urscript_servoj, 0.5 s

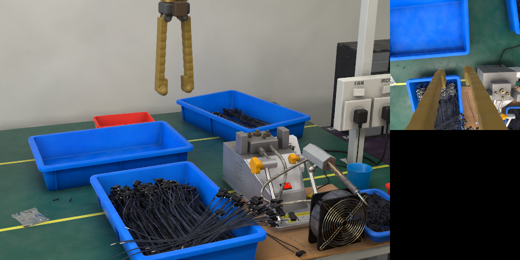R joints -23 22 97 1 61 18, 761 325 270, -1 1 -100, 9 -100 -1, 49. Camera -637 766 642, 89 -32 -32, -34 -94 0
servoj([-0.4077, 0.3850, 1.6988, 0.0171, 1.0623, 0.3089])
rq_move(166)

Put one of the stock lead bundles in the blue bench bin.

servoj([-0.2847, 0.4749, 1.5887, 0.0006, 1.0754, 0.1536])
